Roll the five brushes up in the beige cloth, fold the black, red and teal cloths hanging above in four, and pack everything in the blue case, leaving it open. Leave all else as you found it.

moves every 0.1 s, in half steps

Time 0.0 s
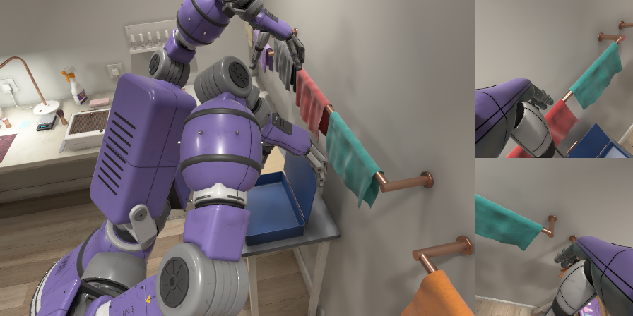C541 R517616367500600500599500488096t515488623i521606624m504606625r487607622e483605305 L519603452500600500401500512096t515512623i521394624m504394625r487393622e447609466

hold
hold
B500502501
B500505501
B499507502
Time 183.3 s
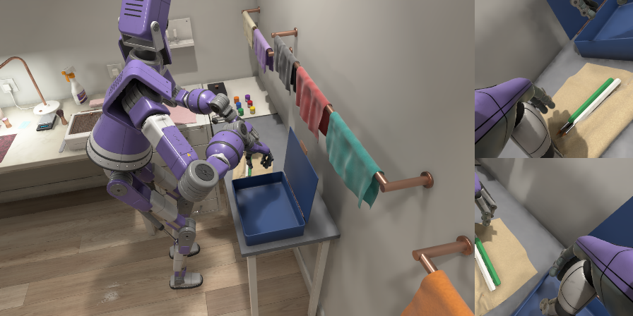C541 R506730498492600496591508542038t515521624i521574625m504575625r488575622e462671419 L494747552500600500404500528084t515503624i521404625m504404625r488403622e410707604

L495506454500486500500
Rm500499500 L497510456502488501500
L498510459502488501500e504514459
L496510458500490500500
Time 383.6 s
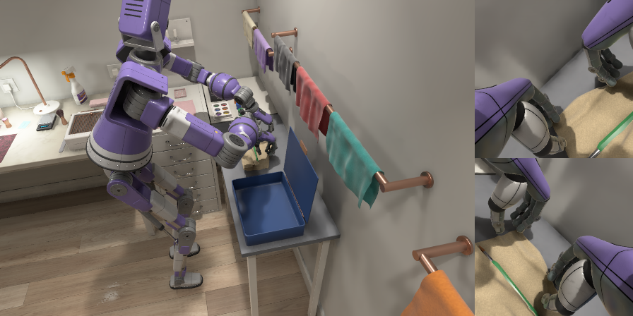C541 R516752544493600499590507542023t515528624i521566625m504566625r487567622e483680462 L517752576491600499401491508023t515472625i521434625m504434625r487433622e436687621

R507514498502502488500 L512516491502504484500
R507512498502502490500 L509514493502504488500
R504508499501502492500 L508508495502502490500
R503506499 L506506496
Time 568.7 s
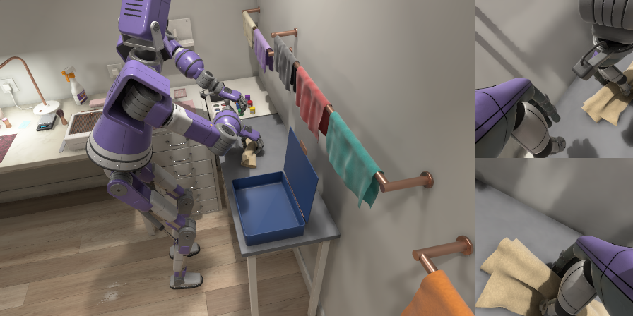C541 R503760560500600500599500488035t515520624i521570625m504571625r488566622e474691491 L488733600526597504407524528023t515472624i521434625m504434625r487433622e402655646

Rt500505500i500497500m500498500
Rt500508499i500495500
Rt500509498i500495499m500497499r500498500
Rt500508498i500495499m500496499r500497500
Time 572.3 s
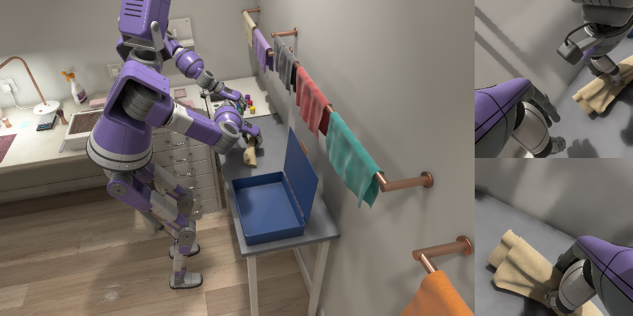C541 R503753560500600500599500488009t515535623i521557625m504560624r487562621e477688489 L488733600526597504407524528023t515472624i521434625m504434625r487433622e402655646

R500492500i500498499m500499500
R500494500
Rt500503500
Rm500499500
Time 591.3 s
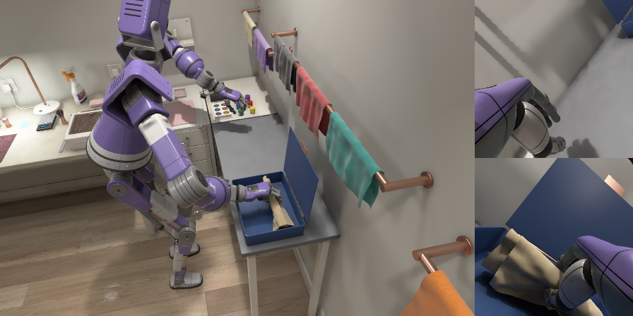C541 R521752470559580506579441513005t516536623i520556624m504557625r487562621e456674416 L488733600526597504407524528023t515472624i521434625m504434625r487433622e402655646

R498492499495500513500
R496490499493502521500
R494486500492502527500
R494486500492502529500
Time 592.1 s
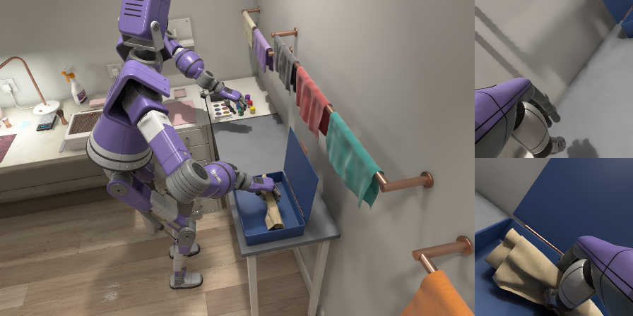C541 R517749470525597496596475515005t516536623i520556624m504557625r487562621e457664412 L488733600526597504407524528023t515472624i521434625m504434625r487433622e402655646

R488504498494502530500e518480502
R491506497494502528500e519482505
R496508499496502522500
R502510501496502518500
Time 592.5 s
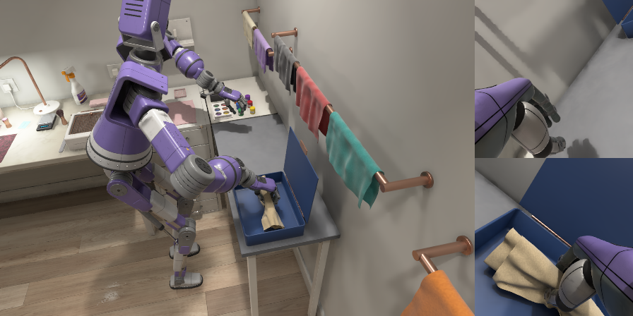C541 R514751469508599493599493514005t516537623i520556624m504557625r487562621e461661412 L488733600526597504407524528023t515472624i521434625m504434625r487433622e402655646

R506512502498502512500
R509510503499502508500
R510510502498502506500
R512508502
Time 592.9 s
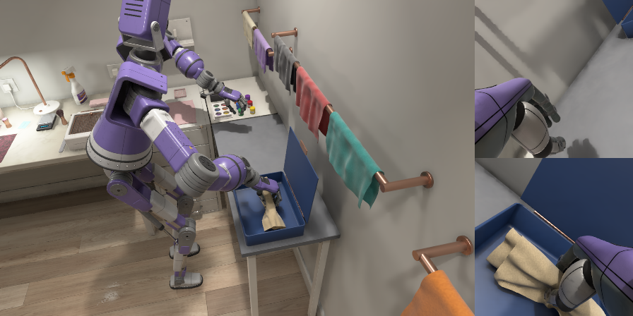C541 R516753469502600491599499513005t516537623i520556624m504557625r487562621e463661414 L488733600526597504407524528023t515472624i521434625m504434625r487433622e402655646

R514506503499500502500
R514504503
R515504501
R512504502t500504499
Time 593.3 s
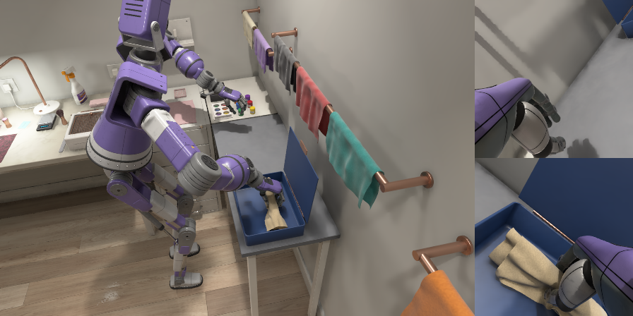C541 R519754470501600491599500513005t516537623i520556624m504557625r487562621e465662416 L488733600526597504407524528023t515472624i521434625m504434625r487433622e402655646

R508504503
R504502501
hold
hold
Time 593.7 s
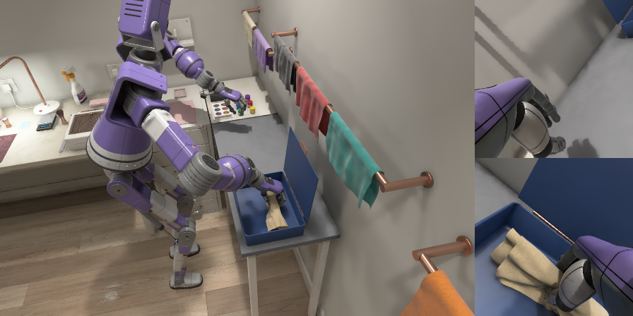C541 R520755470501600491599500513005t515537623i520556624m504557625r487562621e466663417 L488733600526597504407524528023t515472624i521434625m504434625r487433622e402655646

hold
hold
hold
hold
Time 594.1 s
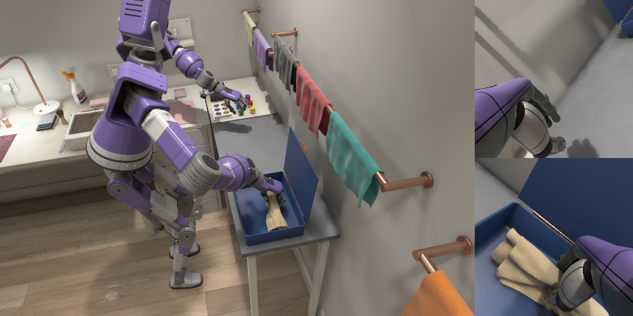C541 R520755470501600491599500513005t515537623i520556624m504557625r487562621e466663417 L488733600526597504407524528023t515472624i521434625m504434625r487433622e402655646

hold
hold
R502500501
Rt500497501i500505501m500505501r500505500
R504500499t500485501i501516501m500516501r500512501
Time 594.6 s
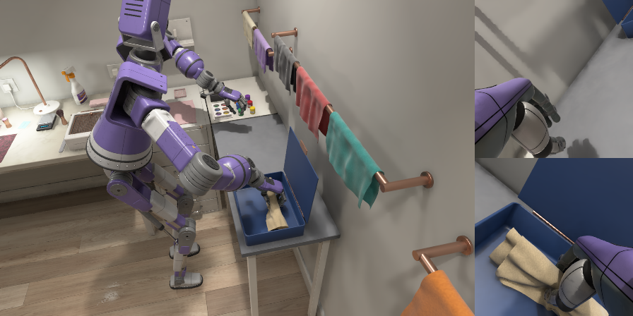C541 R520755470501600491599500513010t515535624i521559625m504561625r487565621e466663417 L488733600526597504407524528023t515472624i521434625m504434625r487433622e402655646

R504500499503500499500t500479501i501522501m500516500r500512500
R504500499t500482500i500517500m500516500r500512500
R504502499
R504502501501500498500
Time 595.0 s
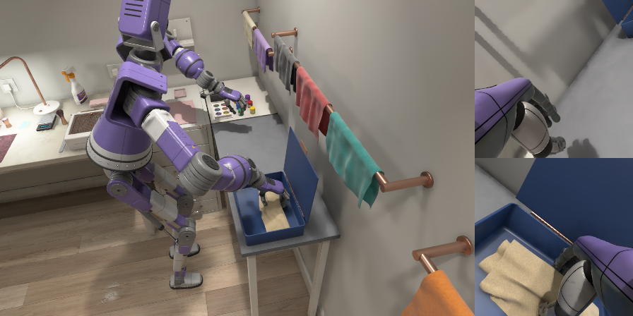C541 R521755470502600492599499513049t515515624i521579625m504579625r487579622e466663417 L488733600526597504407524528023t515472624i521434625m504434625r487433622e402655646

R504502501
R504500501503500499500
R506500500
hold
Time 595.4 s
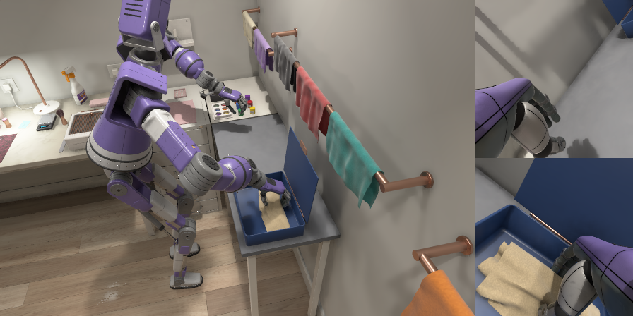C541 R522755470503600493599498513051t515514624i521579625m504580625r487580622e466663417 L488733600526597504407524528023t515472624i521434625m504434625r487433622e402655646

R504502501501500498500
R504502501
R504502501503500499500
R504502499
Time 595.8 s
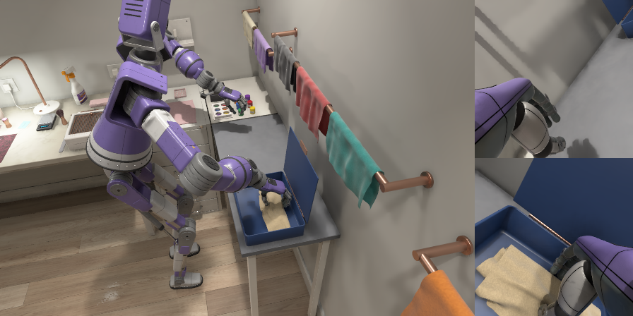C541 R523755471504600495599497513051t515514624i521579625m504580625r487580622e466663417 L488733600526597504407524528023t515472624i521434625m504434625r487433622e402655646

R504502499t500501501
R504502499501500498500
hold
hold
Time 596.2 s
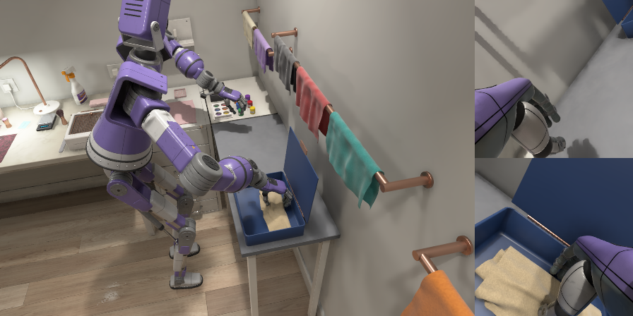C541 R523755471504600495599496513051t515514625i521579625m504580625r487580622e466663417 L488733600526597504407524528023t515472624i521434625m504434625r487433622e402655646

hold
hold
hold
hold
R501500498505500491500t500506500i500495500m500494500r500494500
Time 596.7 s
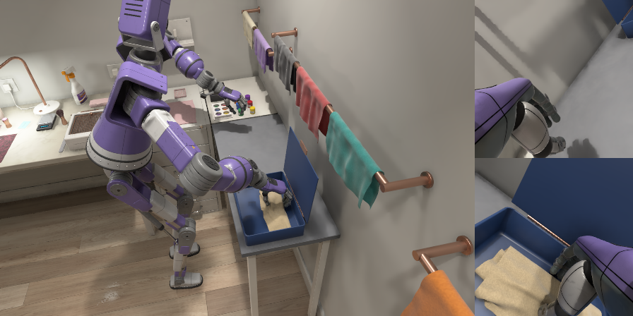C541 R523755471504600495599496513051t515514625i521579625m504580625r487580622e466663417 L488733600526597504407524528023t515472624i521434625m504434625r487433622e402655646

R501496498509500482500t500512500i500489500m500489500r500489500
R499496497508500477500t501512500i500488500m500488500r500488500
R500496500506500477500t501512500i500488500m500488500r500488500
R499494502504500476500t500502500i500499500m500499500r500494500e485510495
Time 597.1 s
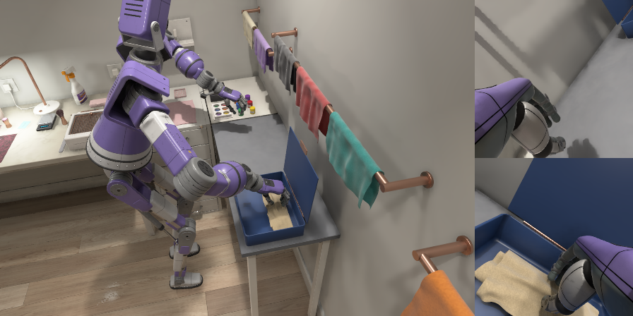C541 R524754471519598501597481512022t515528625i521565625m504565626r487564622e462666415 L488733600526597504407524528023t515472624i521434625m504434625r487433622e402655646

R500496500504500478500t500506498i500497499m500498499r500494500
R502498501503500486500t500504500i500496500m500495500r500497500
R506500500t500504500i500496500m500495500
R506500500t500500501i500499500m500499500
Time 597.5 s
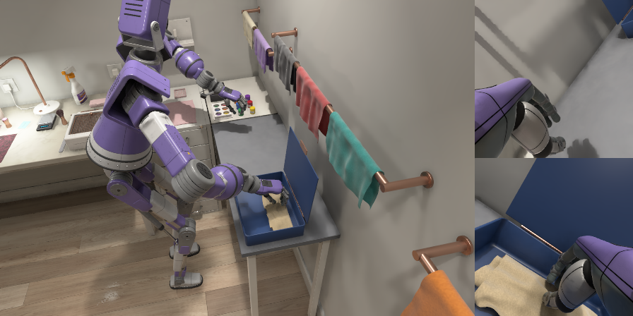C541 R525753471527596502595473512015t515532625i521562625m504561625r487561622e460667415 L488733600526597504407524528023t515472624i521434625m504434625r487433622e402655646

R506500500t500505498i500497499m500498499r500495500
R506500502t500502500i500499500m500499500r500500499
R506502502t500503499r500497500
R506502502t500506498i500498499m500499499
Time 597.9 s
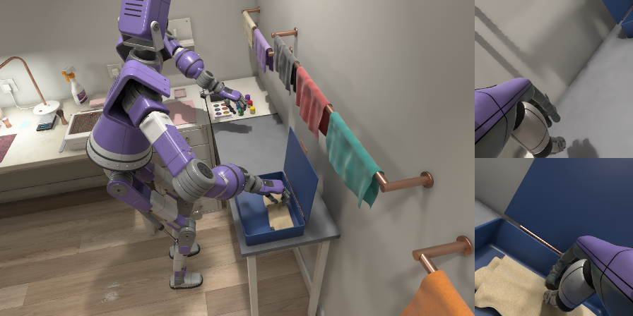C541 R526754471527596502595473512010t515535624i521561625m504560625r487558622e461667415 L488733600526597504407524528023t515472624i521434625m504434625r487433622e402655646

R506502502t500499500i500499500m499500500r500502500
R508502503
R508502503i500501501m500500501
R508500501
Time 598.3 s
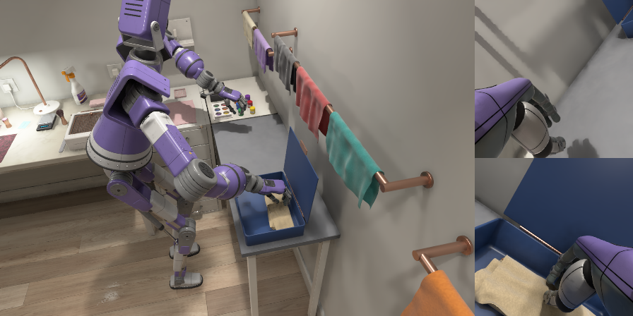C541 R528754472527596502595473512011t515534624i521560625m504560625r487560621e461668416 L488733600526597504407524528023t515472624i521434625m504434625r487433622e402655646

R508500501
R506500500
hold
hold
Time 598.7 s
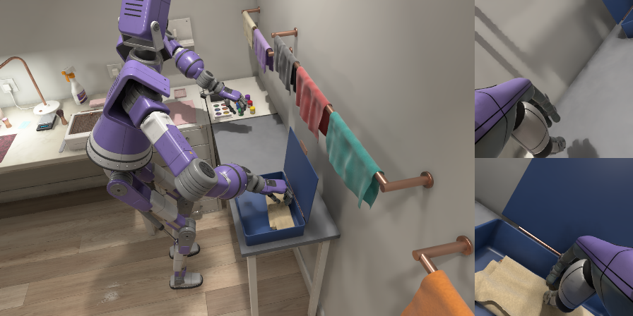C541 R529754472527596502595473512011t515534624i521560625m504560626r487561621e462668416 L488733600526597504407524528023t515472624i521434625m504434625r487433622e402655646

hold
R501498498i500499500m500498500r500499500
R499498496499500502500t500504501i500495500m500495500r500495500
R498496493501500504500i500495500m500494500
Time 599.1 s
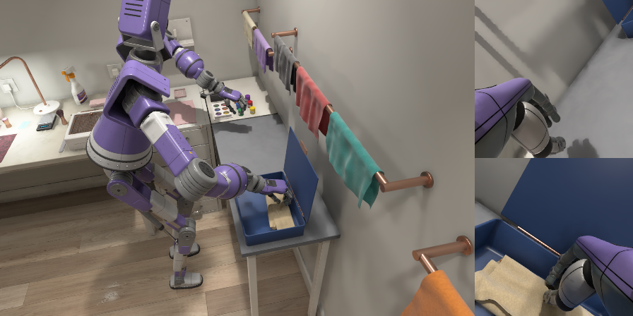C541 R529754471527596502596473512009t515534624i521559626m504558626r487559621e462668416 L488733600526597504407524528023t515472624i521434625m504434625r487433622e402655646

R499494491500500506500t500505500i500494500m500494500r500495500
R502492490500500506500t500506500i500494500m500494500r500495500
R505494491t500506500i500494500m500494500r500495500
R511498493t500506500i500493499m500495500r500495500
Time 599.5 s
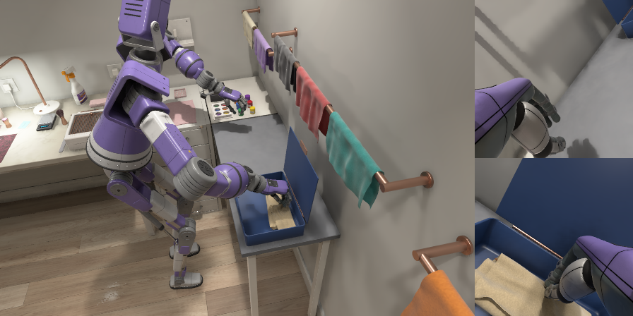C541 R529752469523597502596477512000t515540625i521552626m504550626r487552622e462665415 L488733600526597504407524528023t515472624i521434625m504434625r487433622e402655646

R517500493499500502500t500506499r500495500
R518504496t500505498m500498499
R514506497t501510496i499493498m500497498
R506510500t501514495i499491497m500496498
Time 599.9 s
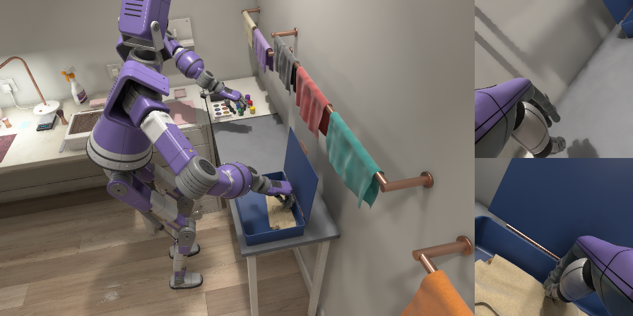C541 R532753468522597501597478512000t515542625i521551626m504548626r487547622e463666416 L488733600526597504407524528023t515472624i521434625m504434625r487433622e402655646

R501512498t501514495i499490497m501496498
R496510499
R492506497
R490502498m500497498
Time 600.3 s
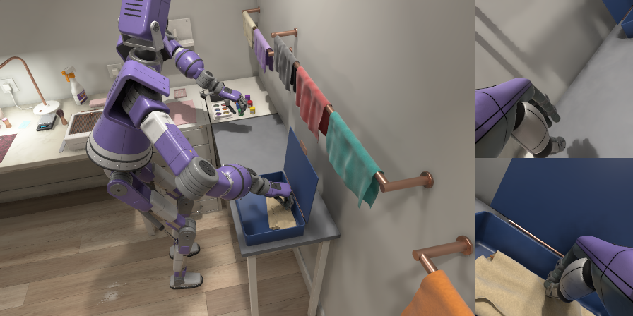C541 R531755468523597502597477512000t515542625i522550626m505547626r487547622e462667416 L488733600526597504407524528023t515472624i521434625m504434625r487433622e402655646

R488500498
R486498497
R486500497
R486500497
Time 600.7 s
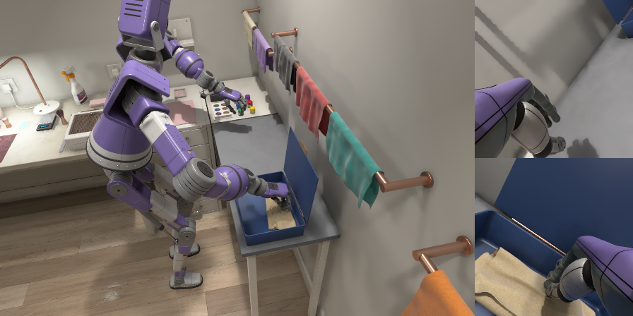C541 R529755468523597501597477512000t515543625i522550626m504547625r487547622e461666415 L488733600526597504407524528023t515472624i521434625m504434625r487433622e402655646

R485498499
R486498497
R486500497
R486500497
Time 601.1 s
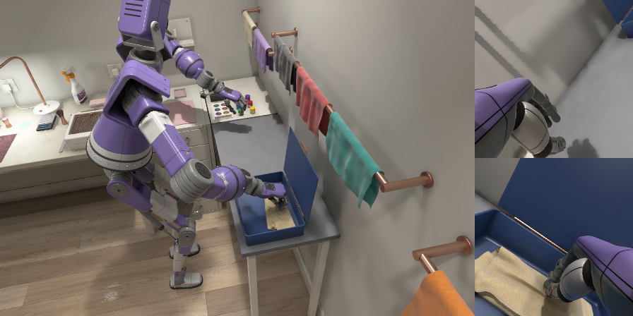C541 R526754467523597501597477512000t515543625i522550626m504547625r487547622e460666414 L488733600526597504407524528023t515472624i521434625m504434625r487433622e402655646

R485498499e499492496
R490498498
R494500498
hold
